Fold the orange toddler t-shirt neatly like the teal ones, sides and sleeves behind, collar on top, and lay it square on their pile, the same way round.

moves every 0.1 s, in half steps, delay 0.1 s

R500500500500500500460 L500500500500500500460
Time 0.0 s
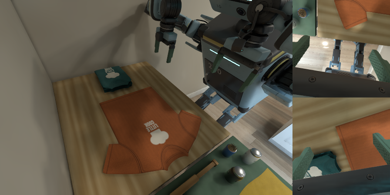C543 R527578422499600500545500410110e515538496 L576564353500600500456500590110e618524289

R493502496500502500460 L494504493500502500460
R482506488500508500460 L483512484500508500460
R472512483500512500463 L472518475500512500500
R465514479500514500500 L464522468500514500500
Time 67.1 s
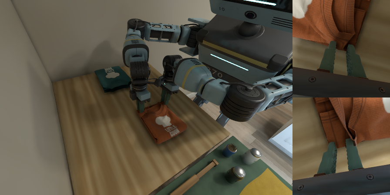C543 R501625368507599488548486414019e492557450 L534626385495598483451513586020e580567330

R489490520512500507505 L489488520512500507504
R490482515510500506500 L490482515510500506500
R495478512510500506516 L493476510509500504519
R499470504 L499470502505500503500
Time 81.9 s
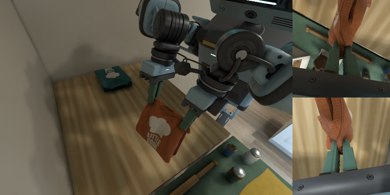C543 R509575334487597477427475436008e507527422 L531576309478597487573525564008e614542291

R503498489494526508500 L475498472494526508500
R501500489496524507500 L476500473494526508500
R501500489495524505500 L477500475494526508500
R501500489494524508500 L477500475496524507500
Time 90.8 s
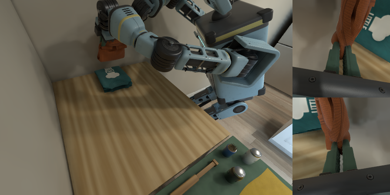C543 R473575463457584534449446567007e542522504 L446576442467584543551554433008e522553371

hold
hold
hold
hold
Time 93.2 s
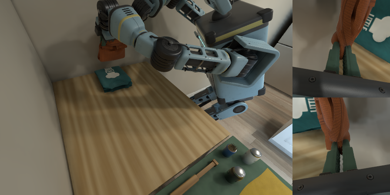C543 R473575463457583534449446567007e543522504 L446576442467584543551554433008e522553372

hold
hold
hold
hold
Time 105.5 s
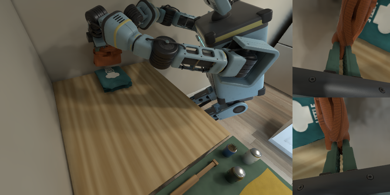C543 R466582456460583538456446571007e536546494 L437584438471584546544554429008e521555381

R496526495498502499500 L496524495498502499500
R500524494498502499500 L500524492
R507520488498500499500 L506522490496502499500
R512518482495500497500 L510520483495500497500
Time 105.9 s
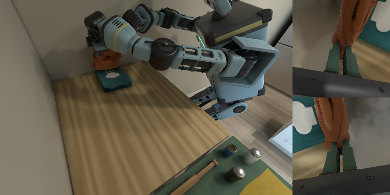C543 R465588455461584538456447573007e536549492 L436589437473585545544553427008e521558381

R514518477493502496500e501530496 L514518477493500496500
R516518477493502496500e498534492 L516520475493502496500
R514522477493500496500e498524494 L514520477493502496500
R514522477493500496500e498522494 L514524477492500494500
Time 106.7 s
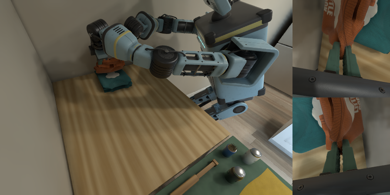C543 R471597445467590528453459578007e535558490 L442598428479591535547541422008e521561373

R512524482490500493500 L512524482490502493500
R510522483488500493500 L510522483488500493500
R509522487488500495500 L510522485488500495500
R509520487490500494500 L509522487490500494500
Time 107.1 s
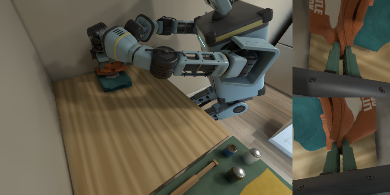C543 R473602441472594520451468581007e535561490 L444603424483595528549532419008e521561373

R508520485490500494500 L509522487490500493500
R509522487490500494500 L507522488490500494500
R507522490492500494500 L507522490490500494500
R506520492492500494500 L506522490492500494500
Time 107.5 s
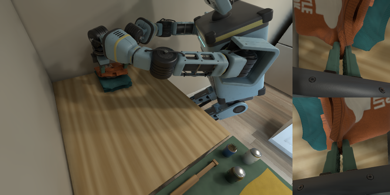C543 R475607438475596513450476583007e535564491 L446608421487597521550524417008e521563374

R504520493493500496500 L504522493493500496500
R503520495493500496500 L505520495493500498500
R505520495493500496500 L505518495493502498500
R505518495495500495500 L503518495495500495500
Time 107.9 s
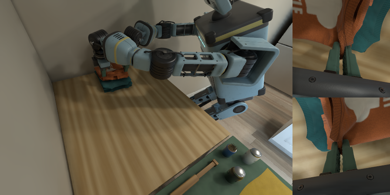C543 R476611437479597508449482584007e535567492 L447613419490598515551518416008e521564375

R503516495495500497500 L501518496495500495500
R503516495495500497500 L501516498
R501516498 L501516498496500499500
R501512498498500499500 L501514498
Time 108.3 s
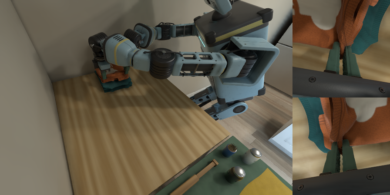C543 R477615436481598504448486585007e535570492 L448616418493599512551514415007e521565377

hold
R500504500 L499504498
hold
hold
hold
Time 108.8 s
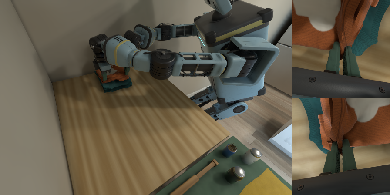C543 R477616435481598503448488585007e535571493 L448618418493599511551513415007e521566378

R500502500500500500507 L499504498500500500510
R501502498 L501502496500500500507
R501502498499502498511 L501502496500500500505
R503500495 L501500496
R503500495500500500506 L503500497500500500506
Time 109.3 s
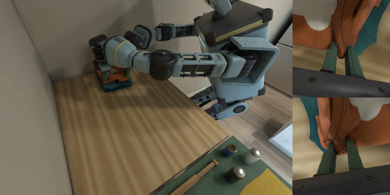C543 R477617435482598503449488585020e535571492 L448618417493599511551513415020e521566377

R503500495 L503500497
R503500495500500500506 L503500495500500500506
R503500495 L502500493
R503500495500500500506 L503500495500500500506
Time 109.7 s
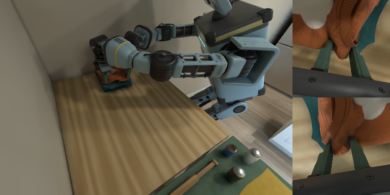C543 R478617434482598503449488585032e536571492 L449618416493599511551512415032e521566375

R503500495 L503500497
R503500495500500500506 L503500495500500500506
R503500495 L503500495
R503500495500500500506 L503500495500500500506
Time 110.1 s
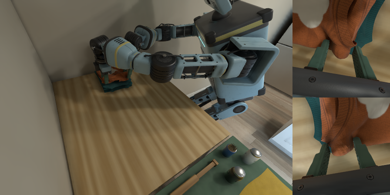C543 R478617433482598503449488585044e536571491 L450618415493599511551512415044e522567373

R503500495 L503500495
R503500495500500500507 L503500495500500500507
R503500497 L503500495
R501500498
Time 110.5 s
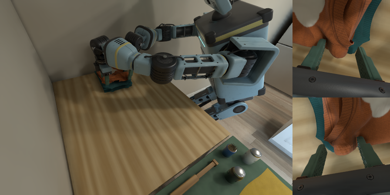C543 R479617432482598503449488585057e536571490 L450618414493599511551512415057e522567371

hold
hold
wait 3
R500492500 L500492500499500498500
R499484502500498500495 L501484502499500498495
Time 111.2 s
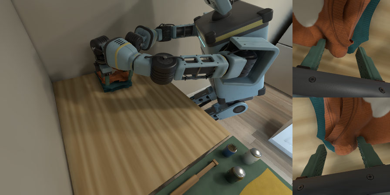C543 R479617431482598503449488585057e536571490 L450618414493599511551513415057e522567371

R499480502 L499480504498500499500
R497482503498500499488 L497482505498500499487
R495486504495500497500 L496486507497500497500
R493492506495500497492 L496492509495500497492
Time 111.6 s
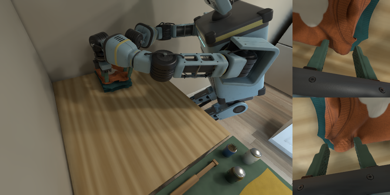C543 R479613432482598502448489585043e536569490 L450614415495599509551511415043e521565373

R493498506 L496498514
R493502506 L496502509
R497508503 L497508505
R500512500 L499512502
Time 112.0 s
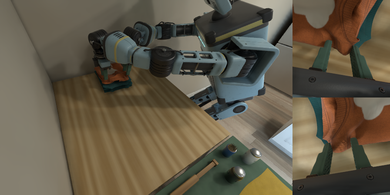C543 R477612433483599500448491585035e535568491 L449613417496600507552508415035e521563378

R500508500
L500502500
hold
hold
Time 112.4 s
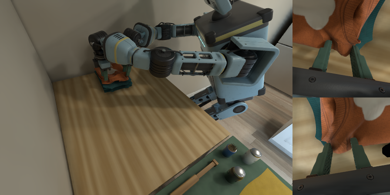C543 R477614433483599500448491585035e535569491 L449615417496600507552508415035e521564379

R500502500 L499502498
R500504500 L499504498
R501504498 L501504498
R501504498 L502504499
R499504498 L502504499
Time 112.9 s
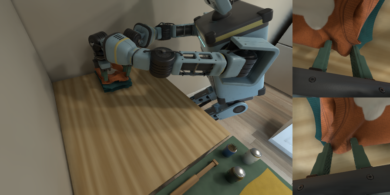C543 R477614433483599500448491585035e535569491 L449615417496600507552508415035e521565378

R499506498 L500506500
R500506500
R500504500 L500506500
R498504501
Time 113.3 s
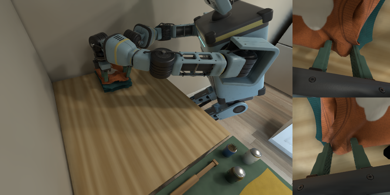C543 R477615433483599500448491585035e536570491 L449616417496600507552508415035e521565378

L500506500
R500504500
R500506500
L500502500
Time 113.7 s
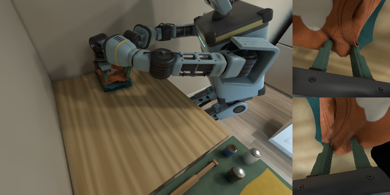C543 R477616433483599500448491585035e536570491 L449617417496600507552508415035e521566378

R498504501 L500504500
R498504501
hold
R500504500 L498502501
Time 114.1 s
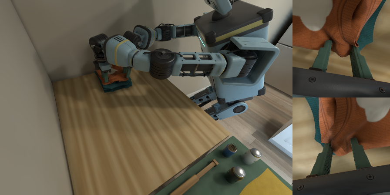C543 R477617433483599500448491585035e536571491 L450618417496600507551508415035e521566378

R500506500 L498504501
R498506501
R498504501
R498504501 L501502502
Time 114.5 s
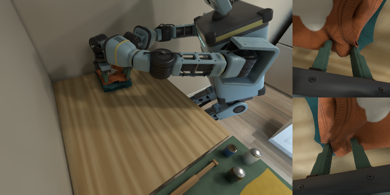C543 R477618433483599500448491585035e536571491 L449618417496600507551508415035e521566378

L501504502
R499504498
hold
R500502500
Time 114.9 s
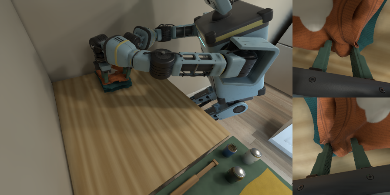C543 R477619433483599500448491585035e536571490 L449618417496600507552508415035e521566378

hold
hold
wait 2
R498502501 L498504501
R498504501
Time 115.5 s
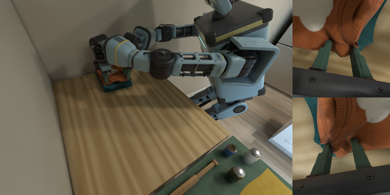C543 R477619433483599500448491585035e536571491 L449618417496600507552508415035e521566378

hold
R500504500 L500504500
hold
R498504501 L498506501
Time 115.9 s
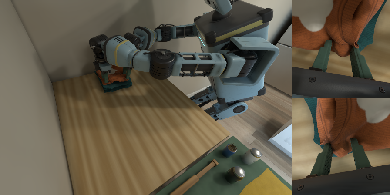C543 R477619433483599500448491585035e536572491 L450619417496600507551508415035e521566378

R498504501
hold
R498506499
hold
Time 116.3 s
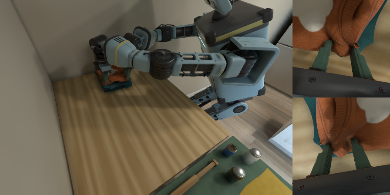C543 R477619433483599500448491585035e536572490 L449619417496600507551508415035e521566379

R500504500 L498506501
hold
R498506501
hold
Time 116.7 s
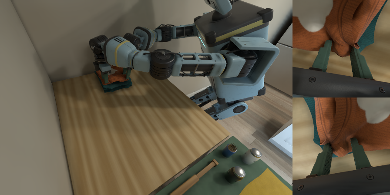C543 R477619433483599500448491585035e536572490 L449619417496600507551508415035e521567379

hold
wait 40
R499506498500500500504 L500504500
R501506498500500500508 L501506498500500500508
R501504498
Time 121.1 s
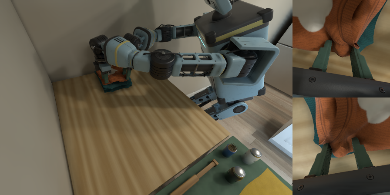C543 R477620432483599500448491585043e536572490 L450619417496600507551508415035e521567378

R501504498499500498504 L501504498500500500509
R501504496 L501502496
R501504496500500500504 L501504496500500500504
R503504495 L501504496
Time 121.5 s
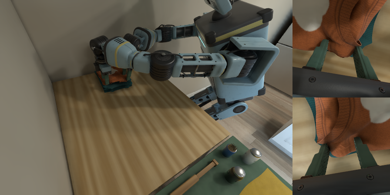C543 R477620432484599500448491585051e536572490 L450620416496600507551508415051e521567377

R501504498500500500504 L503502497500500500504
R503504495 L503502497
R501504496500500500504 L501502496500500500504
R503504495 L501504496
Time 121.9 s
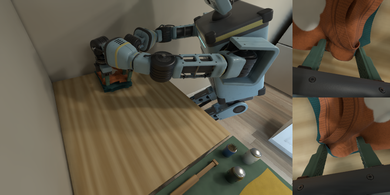C543 R478620431483599500448491585059e536572489 L451620415496600507551508415059e521567375

R501504498499500498504 L503504497500500500504
R503504497 L503502495
R501504498 L501502496
hold
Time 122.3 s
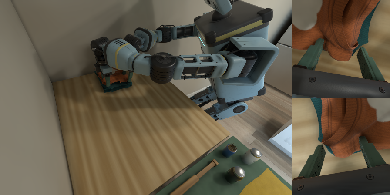C543 R478620430483599501448491585063e536572488 L451620414495600507551509415063e522568374

R501504498
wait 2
R499498498 L500496500
R499492498 L500490500
R501482498 L500482500
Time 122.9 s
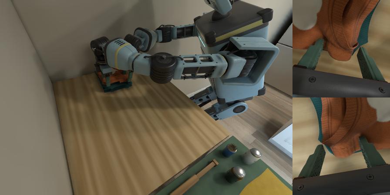C543 R478620430483599501448491585063e537572488 L451620414496600507551508415063e522568373

R502474499 L500474500
R500472500 L500472500
R500474500 L500474500
R500480500 L500480500
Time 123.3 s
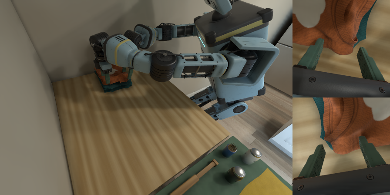C543 R478614430484599500448491585063e536569488 L451614414496600507551508415063e521565373

R498486501 L500486500
R498492501 L500492500
hold
hold
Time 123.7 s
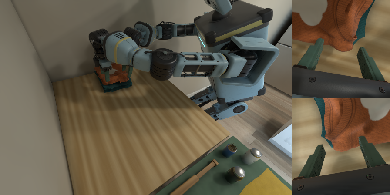C543 R478611430484599500448491585063e536567488 L451612414496600507551508415063e521564374

hold
R496498507499502502494 L496498507500500500493
R492496517499502502481 L490496515501498502481
R488494524497500503500 L486496523499498502500
R485494527495500504482 L484496523497500503481
